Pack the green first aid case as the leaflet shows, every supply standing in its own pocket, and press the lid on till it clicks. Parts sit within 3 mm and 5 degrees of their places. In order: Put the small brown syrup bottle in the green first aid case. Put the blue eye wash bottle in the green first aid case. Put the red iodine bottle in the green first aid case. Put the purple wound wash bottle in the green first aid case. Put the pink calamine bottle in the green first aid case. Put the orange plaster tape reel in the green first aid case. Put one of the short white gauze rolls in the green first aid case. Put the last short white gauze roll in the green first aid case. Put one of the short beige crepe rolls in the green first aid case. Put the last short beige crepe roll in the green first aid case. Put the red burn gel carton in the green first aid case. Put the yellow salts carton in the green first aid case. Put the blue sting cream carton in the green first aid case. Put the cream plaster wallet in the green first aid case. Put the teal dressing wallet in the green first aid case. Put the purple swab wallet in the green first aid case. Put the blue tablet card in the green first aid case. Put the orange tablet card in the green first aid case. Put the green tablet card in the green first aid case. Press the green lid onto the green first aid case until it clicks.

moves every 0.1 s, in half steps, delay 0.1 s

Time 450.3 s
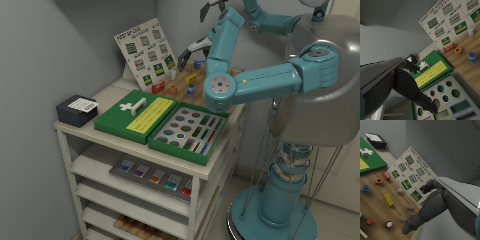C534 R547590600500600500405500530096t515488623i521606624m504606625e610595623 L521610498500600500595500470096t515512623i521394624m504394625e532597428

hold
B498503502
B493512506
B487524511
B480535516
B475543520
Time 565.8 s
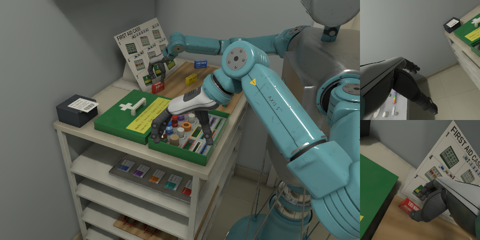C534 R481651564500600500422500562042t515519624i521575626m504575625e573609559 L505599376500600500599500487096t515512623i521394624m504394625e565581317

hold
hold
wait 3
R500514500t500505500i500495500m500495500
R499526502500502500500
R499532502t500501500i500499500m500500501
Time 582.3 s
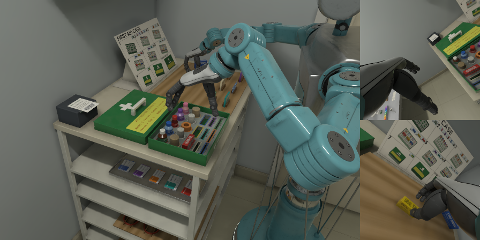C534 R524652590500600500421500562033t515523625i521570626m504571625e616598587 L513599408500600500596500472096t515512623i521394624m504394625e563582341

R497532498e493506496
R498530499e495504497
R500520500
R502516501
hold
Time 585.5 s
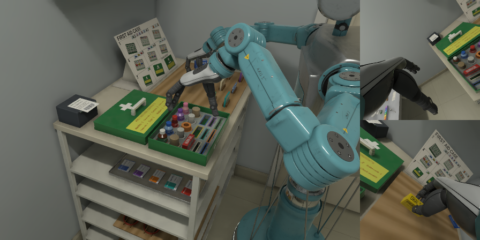C534 R524640552499600501417499556016t514532625i521562625m503563625e604596582 L513599409500600500596500472096t515512623i521394624m504394625e563582341

R499500387498492499500e441512455
R499500387500492500500e442510450
R500500386500490500500
R499500385500490500500
R497500386500492500500
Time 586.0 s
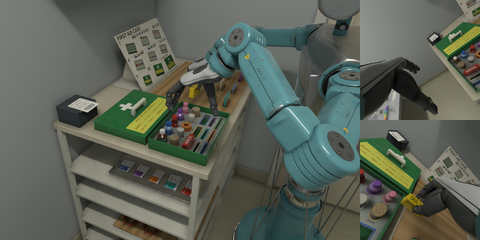C534 R524640522499600500413499550016t514532625i521562625m503563625e588599569 L513599409500600500596500472096t515512623i521394624m504394625e563582341

R499502387499492502500e446506425
R501506388499494502500e451506421
R501510388500494500500e456508414
R499522395500494500500e465514415
R498532403499494502500e475516422
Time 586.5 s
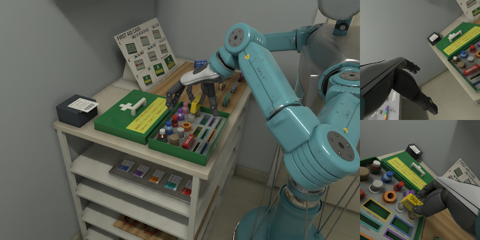C534 R524642492499600500410499544016t514532625i521562625m503563625e575602548 L513599409500600500596500472096t515512623i521394624m504394625e563582341

R500542431
R499544457
R500538481
R500526493
R501514498
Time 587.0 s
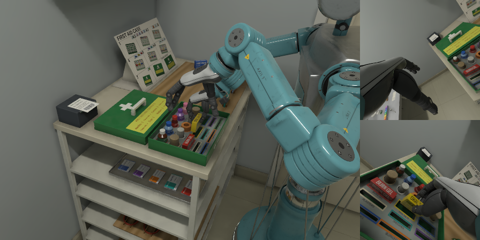C534 R524651476498600500409498542016t514532625i521562625m503563625e571607535 L513599409500600500596500472096t515512623i521394624m504394625e563582341

hold
hold
hold
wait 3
R499502497500502493500
R501506496500504488500
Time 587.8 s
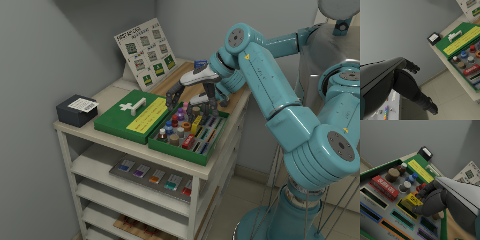C534 R524653476498600500409498542016t514532625i521562625m503563625e572608535 L513599408500600500596500472096t515512623i521394624m504394625e563582341

R501510496
R501514498499500497500
R500520500
R500524500
R500520500
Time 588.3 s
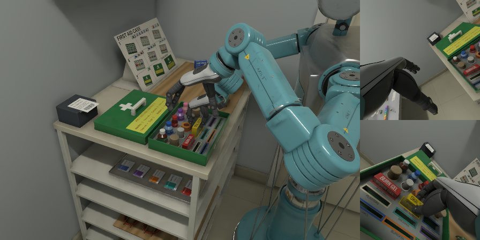C534 R524656475504600500410503543016t514532625i521562625m503563625e572609533 L513599409500600500596500472096t515512623i521394624m504394625e563582341

R500512500
hold
R500502500
hold
hold
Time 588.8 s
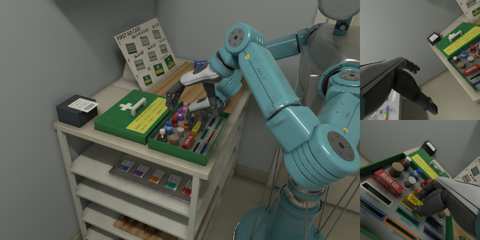C534 R524660475503600500410503543016t514532625i521562625m503563625e572611533 L513599408500600500596500472096t515512623i521394624m504394625e563582341

hold
R500500500t500506499i500497499m500497499
R500502500t501500500i500499500m500499500
Rt500499500i500501500m500501500
R500500500t500499500i500502500m500502500
R500498500t500499500i500503500m500503500
R500494500t500498500i500503500m500503500
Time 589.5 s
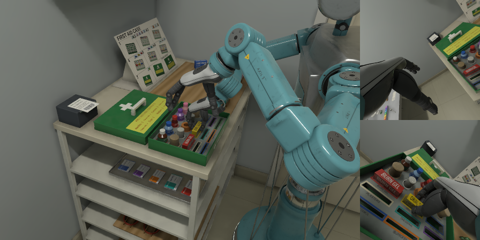C534 R524660475503600500410503543019t514530626i522563625m503564625e572611532 L513599408500600500596500472096t515512623i521394624m504394625e563582341

R499478502t500494499i500505500m500506500
R500464507t500495499i500503500m501503500
R501458524500502500500t501497499m501501500e496474524
R503462550500504500500
R505470577500508500500t501501500
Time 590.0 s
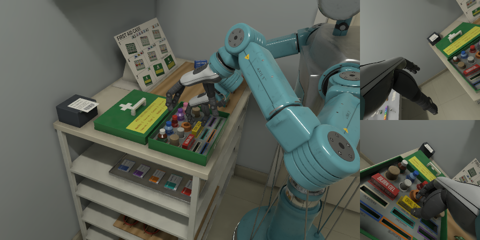C534 R524652478503600500410503544029t515525625i522568625m504568625e572606538 L513599408500600500596500472096t515512623i521394624m504394625e563581341

R508480598500510500500
R507486610500512500500
R510492614500512500500e540488585
R510498614501514498500e545486582
R510500614501516498500e550490573
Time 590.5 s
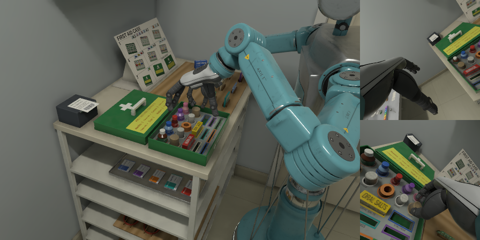C534 R526648505503600499415503552027t515526625i522568625m504568625e582604559 L513599408500600500596500472096t515512623i521394624m504394625e563582341

R510500614502518501500e555492569
R510500614502518501500e559490567
R509500615500518500500e557488559
R510500614500518500500e559488553
R511502615502520501500e558488547
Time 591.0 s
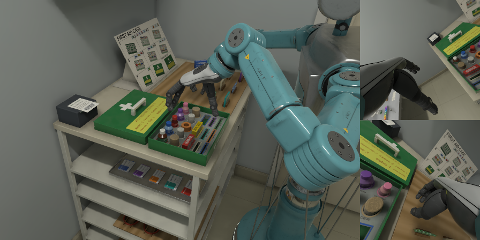C534 R528648532502600499423502564027t515526625i522568625m504568625e594602573 L513599408500600500596500472096t515512623i521394624m504394625e563582341

R510500614502520501500e555486540
R510500614500520500500e554486535
R510500614500520500500e550486530
R510500614502520501500
R510500614502520501500
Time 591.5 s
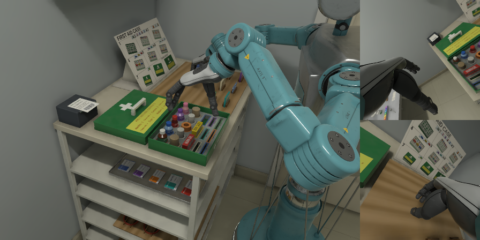C534 R531648563502600499436502577027t515526625i522568625m504568625e608599584 L513599409500600500596500472096t515512623i521394624m504394625e563582341

R510500614502520501500
R510500614502518501500
R510500614502518501500
R510500614502518501500e521486509
R510500614502518501500
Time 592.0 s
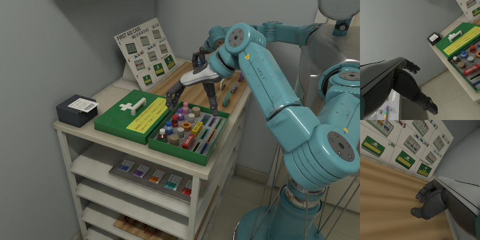C534 R533648593501600499450501587027t515526625i522568625m504568625e617597588 L513599408500600500596500472096t515512623i521394624m504394625e563582341

R510498614502516501500
R510502614502516501500
R510502614501514503500
R509504608502512501500
R507504603502510501500
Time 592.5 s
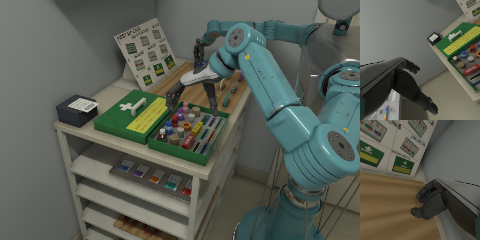C534 R536648626500600499465501594027t515526625i522568625m504568625e616595588 L513599409500600500596500472096t515512623i521394624m504394625e563581341

R507508585502508501500
R506510568502506501500
R502512542
R499514521
R498510506
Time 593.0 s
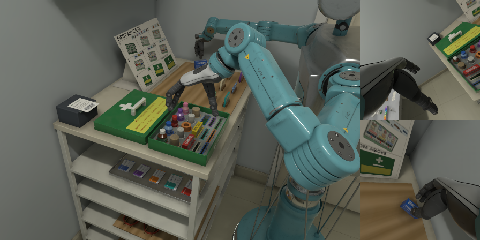C534 R538651644500600499470501595027t515526625i522568625m504568625e609596584 L513599409500600500596500472096t515512623i521394624m504394625e563581341

R499504502
hold
hold
hold
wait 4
R500512500t500497500i499502500m500502500
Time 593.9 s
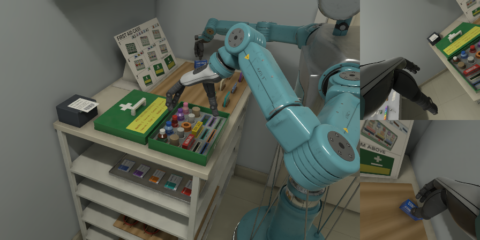C534 R538652645500600500470500595027t515526625i522568625m504568625e608596584 L513599409500600500596500472096t515512623i521394624m504394625e563581341

R498526499500502500500
R497532501
R499530502i500501500
R500522500
R500514500
